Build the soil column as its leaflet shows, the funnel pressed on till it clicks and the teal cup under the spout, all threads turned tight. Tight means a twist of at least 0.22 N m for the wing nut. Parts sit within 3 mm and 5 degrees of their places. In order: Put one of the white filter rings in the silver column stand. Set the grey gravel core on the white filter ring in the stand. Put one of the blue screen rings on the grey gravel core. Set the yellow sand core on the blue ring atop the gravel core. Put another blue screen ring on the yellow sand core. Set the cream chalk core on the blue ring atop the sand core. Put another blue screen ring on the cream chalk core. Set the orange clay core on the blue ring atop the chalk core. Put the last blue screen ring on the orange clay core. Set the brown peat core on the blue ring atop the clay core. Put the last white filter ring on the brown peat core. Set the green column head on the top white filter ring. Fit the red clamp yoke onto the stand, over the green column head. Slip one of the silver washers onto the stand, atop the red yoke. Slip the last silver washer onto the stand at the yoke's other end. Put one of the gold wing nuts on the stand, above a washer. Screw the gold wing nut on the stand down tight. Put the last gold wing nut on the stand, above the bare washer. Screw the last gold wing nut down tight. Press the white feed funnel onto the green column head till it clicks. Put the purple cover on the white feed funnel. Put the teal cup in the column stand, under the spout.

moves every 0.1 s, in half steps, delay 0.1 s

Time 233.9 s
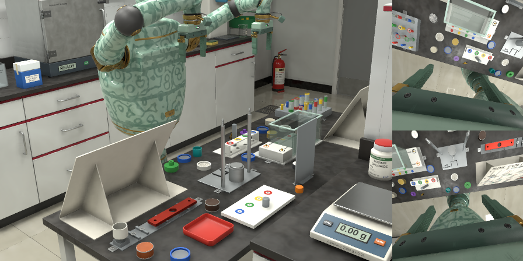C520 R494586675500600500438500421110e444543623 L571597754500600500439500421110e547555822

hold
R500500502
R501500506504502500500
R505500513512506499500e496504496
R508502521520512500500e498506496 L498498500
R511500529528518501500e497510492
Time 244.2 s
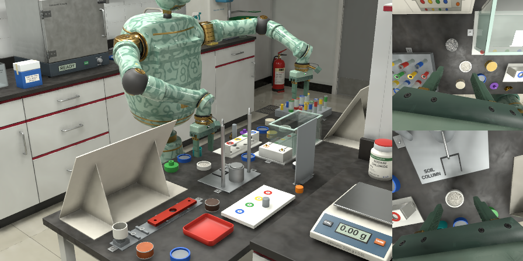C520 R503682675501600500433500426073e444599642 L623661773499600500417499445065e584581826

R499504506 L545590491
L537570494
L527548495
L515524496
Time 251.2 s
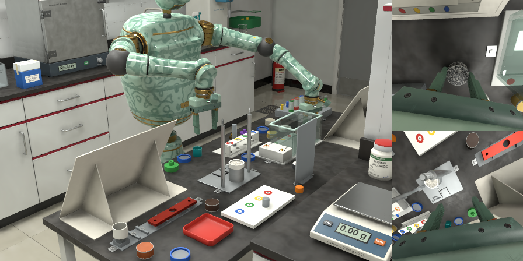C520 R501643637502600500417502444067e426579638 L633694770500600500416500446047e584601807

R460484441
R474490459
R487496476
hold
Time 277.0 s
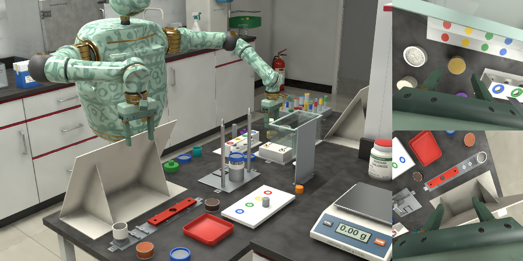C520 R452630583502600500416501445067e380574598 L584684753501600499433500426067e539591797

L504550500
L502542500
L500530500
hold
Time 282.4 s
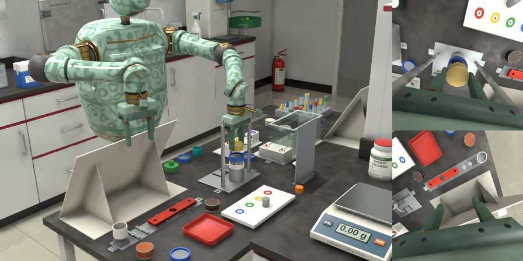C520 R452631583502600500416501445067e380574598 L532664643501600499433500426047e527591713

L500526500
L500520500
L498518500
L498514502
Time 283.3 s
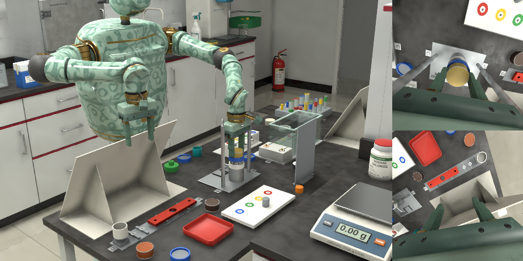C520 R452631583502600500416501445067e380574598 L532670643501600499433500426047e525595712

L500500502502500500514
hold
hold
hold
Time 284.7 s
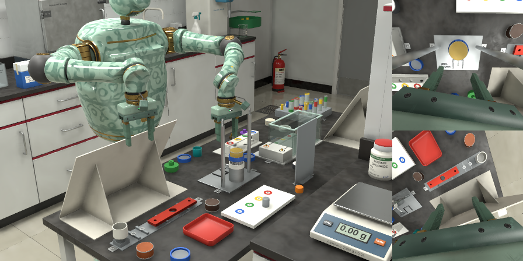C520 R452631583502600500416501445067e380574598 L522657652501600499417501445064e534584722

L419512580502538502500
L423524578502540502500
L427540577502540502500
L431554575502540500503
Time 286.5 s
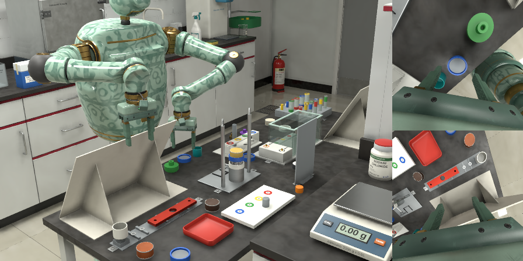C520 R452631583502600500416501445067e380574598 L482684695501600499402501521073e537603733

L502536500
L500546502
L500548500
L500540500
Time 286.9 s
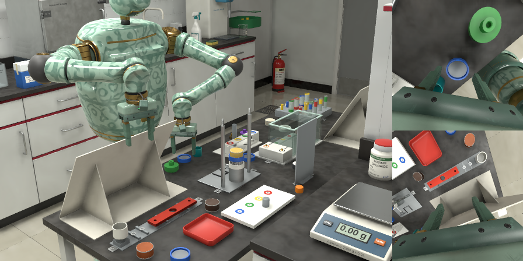C520 R452631583502600500416501445067e380574598 L482693695501600500402501521073e535609734

L500528500
L500514500
hold
hold
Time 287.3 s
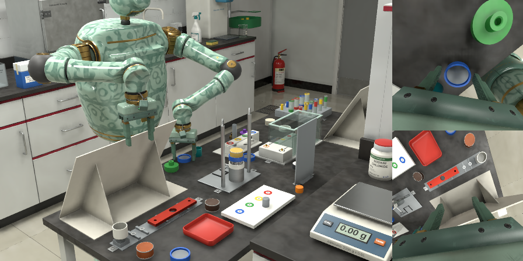C520 R452631583502600500416501445067e380574598 L482697694501600499402501521073e534612734

L500498502500500502469
hold
L500500502500500500500
hold
hold
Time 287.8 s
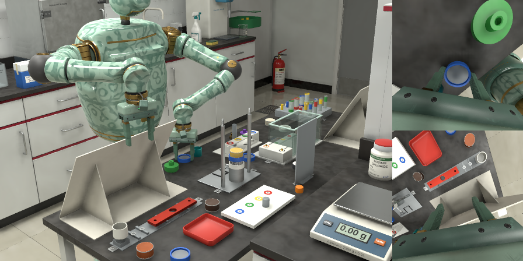C520 R452631583502600500416501445067e380574598 L482697695501600499402501521056e534612735

hold
hold
L498500500
L498500498
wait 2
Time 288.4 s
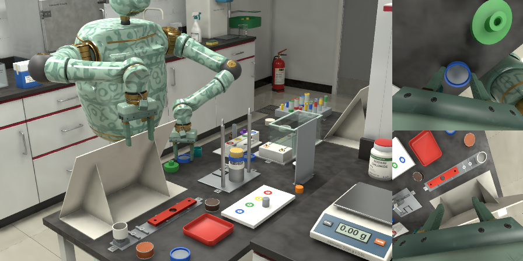C520 R452631583502600500416501445067e380574598 L482697694500600499402501521056e534612734

hold
L500476500500498500500
L502448498500494500500
L511424487500482500500
L521410472500472500500
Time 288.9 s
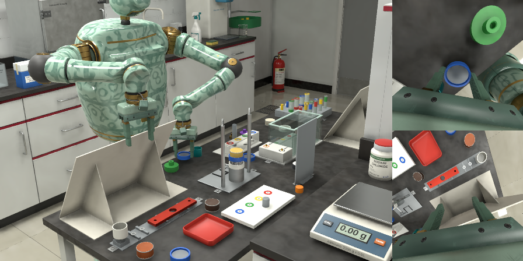C520 R452631583502600500416501445067e380574598 L482692694500600499402501519056e536608734

L535410458502466500500
L544416445502462500500
L551424435500460500500
L556432432500462498500
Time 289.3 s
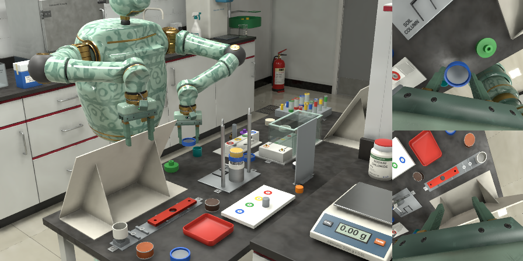C520 R452631583502600500416501445067e380574598 L490671684500600499400500491056e539591732

L560444430500462498500
L564454429500462500500
L568464427498462500500
L574474428498462500500
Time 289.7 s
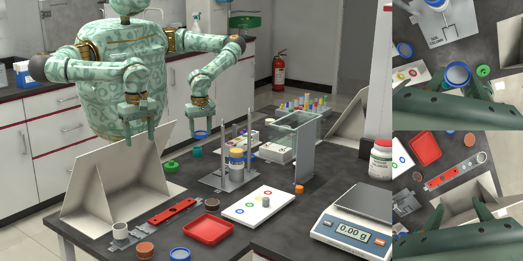C520 R452631583502600500416501445067e380574598 L504660669500600500407500464056e538583728

L579484426498462500500
L583494425498462498500
L581502426498464498500
L574508432498466498500
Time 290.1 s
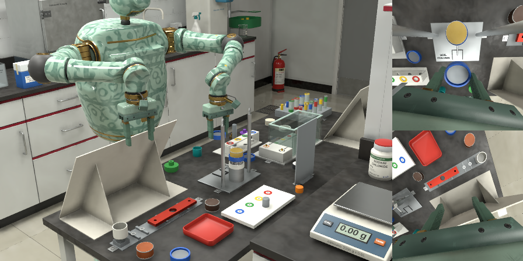C520 R452631583502600500416501445067e380574598 L521657653500600500421500439056e533584720

L558512446498474498500
L540512464498482498500
L522508482
L507504495
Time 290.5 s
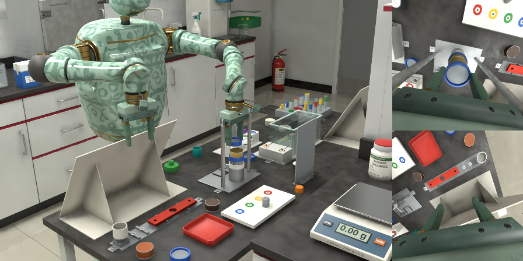C520 R452631583502600500416501445067e380574598 L532659643500600500433500426056e527588713

hold
hold
L500514502
L500526504500498502500
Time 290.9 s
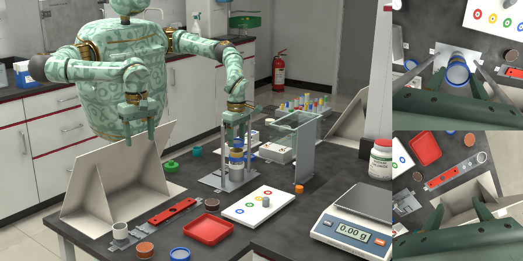C520 R452631583502600500416501445067e380574598 L532660642501600499433500426056e527589713

L498526502
L498520502498500500500
L498516502
L500514500
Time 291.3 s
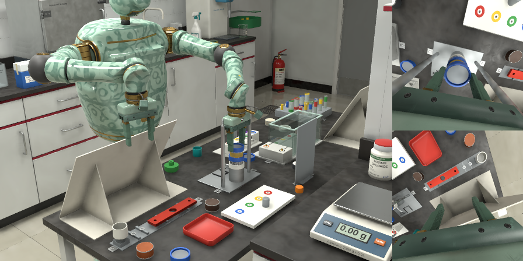C520 R452631583502600500416501445067e380574598 L532665643500600499433499426056e526592713

L500508500
hold
hold
L500502500500500500514
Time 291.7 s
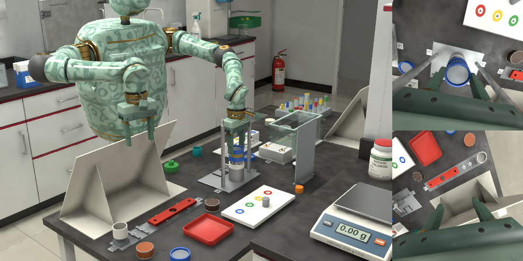C520 R452630583502600500416501445067e380574598 L532667643500600499433499426056e526593713

hold
hold
hold
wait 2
L500478502
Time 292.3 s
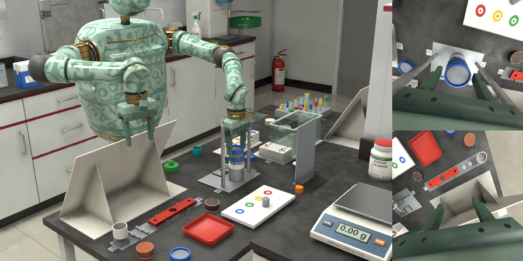C520 R452631583502600500416501445067e380574598 L532667642500600499433499426070e526593713

L495454506
L484432516
L473424529500500500497
L471426547502500500500
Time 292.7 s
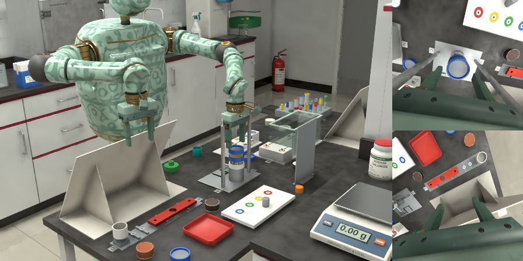C520 R452631583502600500416501445067e380574598 L531659644500600499433499426070e529588715

L477436566
L492452588
L507466605
L520480613
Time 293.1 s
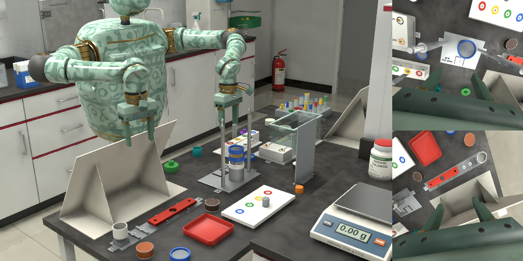C520 R452631583502600500416501445067e380574598 L526645657501600498433500426067e537577728

L528494614
L534508610
L539516607
L543522605
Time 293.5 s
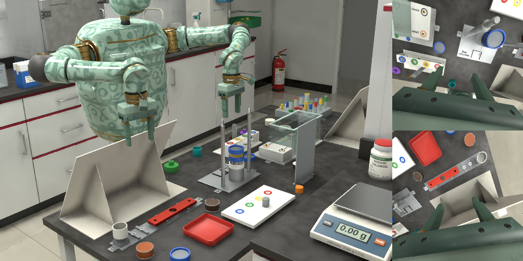C520 R452631583502600500416501445067e380574598 L532643680501600498433499426067e545574751

L545526606
L547528606
L545530604
L545530602
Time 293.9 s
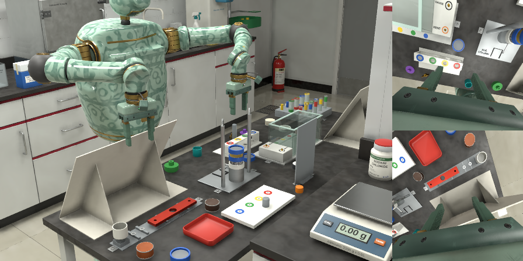C520 R452631583502600500416501445067e380574598 L543649705500600499433499426067e545580779

L545530600502500500497
L548530598
L548532598
L548532598500500498500
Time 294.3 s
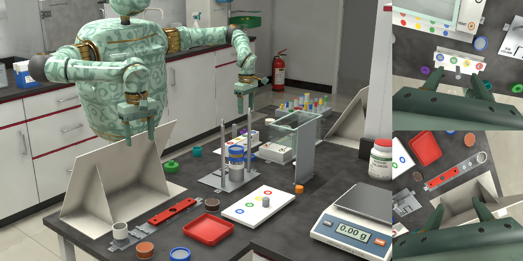C520 R452630583502600500416501445067e380574598 L551655724500600499433499426064e541583794

L548532598
L548534598
L548534598
L548534598
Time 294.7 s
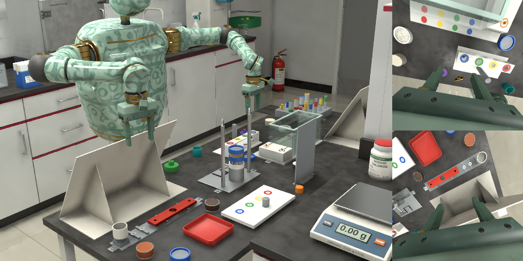C520 R452630583502600500416501445067e380574598 L563664747500600499433500426064e531586811

L548534598
L550534596
L550534596
L548534596
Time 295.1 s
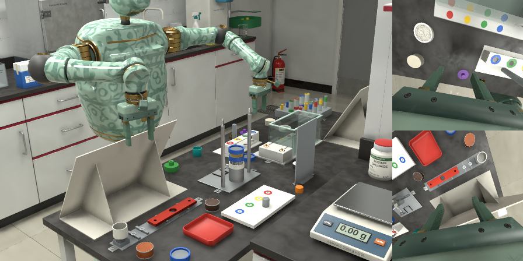C520 R452630583502600500416501445067e380574598 L574671768500600499433500426064e527586816

L548534596
L546534592
L543532583
L535524566
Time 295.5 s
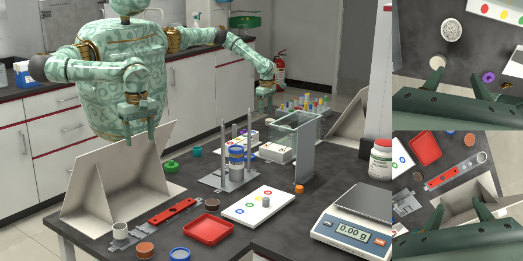C520 R452630583502600500416501445067e380574598 L582678786500600500433500426064e527587816

L527516549
L513508528
L505502509
L500500500
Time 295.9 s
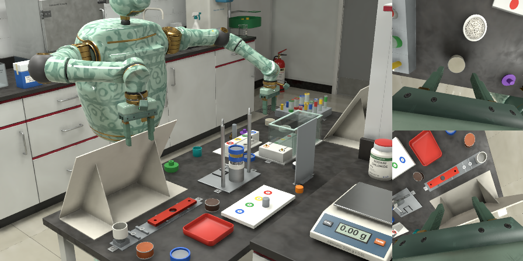C520 R452630583502600500416501445067e380574598 L588682797501600500433500426064e528588814

hold
hold
hold
L502518500
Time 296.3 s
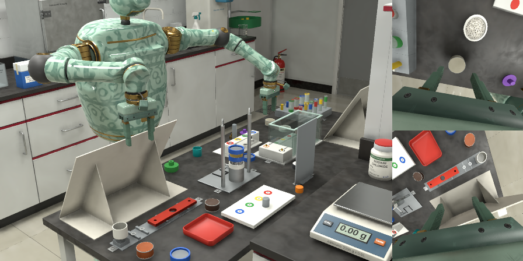C520 R452630583502600500416501445067e380574598 L588682797501600500433500426064e528588814

L506538501
L506550499
L504550498
L502542500
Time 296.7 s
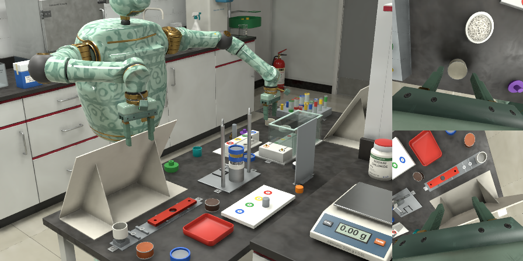C520 R452631583502600500416501445067e380574598 L589690797501600500433500426064e531591810

L500530502
L498514502
hold
hold
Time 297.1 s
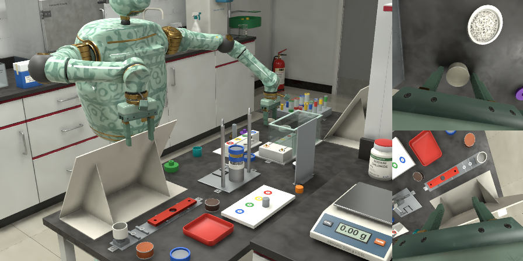C520 R452630583502600500416501445067e380574598 L589695797501600500433500426064e533595807

L500500500500498500470
hold
hold
hold
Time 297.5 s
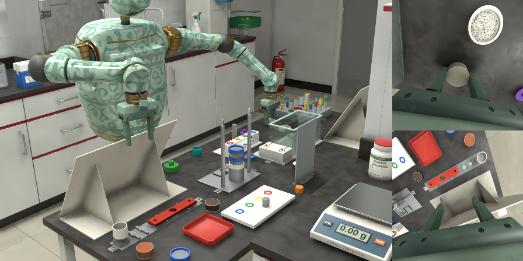C520 R452630583502600500416501445067e380574598 L589695797501600500433500426047e533595806

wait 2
L500482500
L496466496
L486456480
L474454459
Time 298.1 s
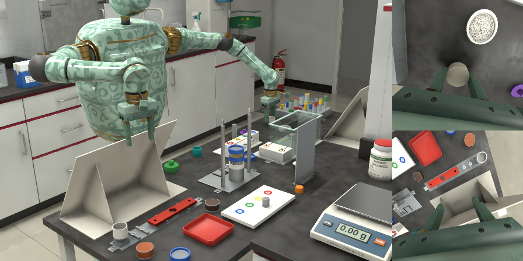C520 R452630583502600500416501445067e380574598 L588690796501600500433501425047e531592810

L463448438
L452444424
L447442416
L447444414
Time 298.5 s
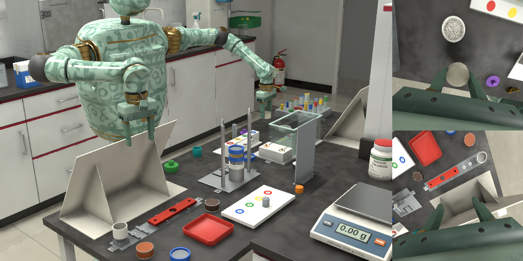C520 R452630583502600500416501445067e380574598 L579678781502600500433501425047e527587816

L447446414
L445448413
L446448410500502502500
L448452408
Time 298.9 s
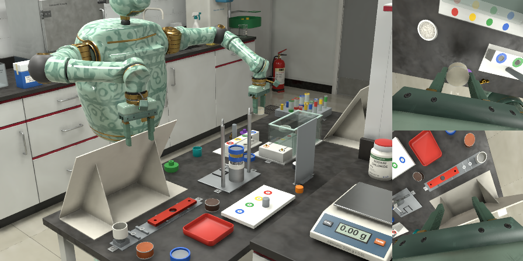C520 R452630583502600500416501445067e380574598 L568667762502600500433501426047e527586816

L448456406
L450458406
L452458404e538494448
L452460402
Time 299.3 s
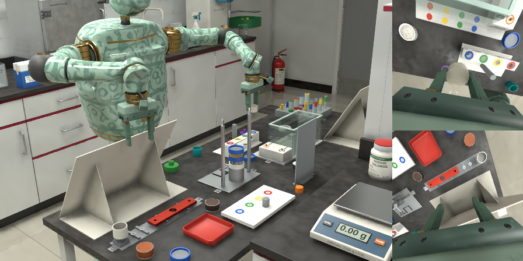C520 R452630583502600500416501445067e380574598 L558658742501600500433500426047e533586808

L454462402
L452468402
L455468400
L457468399
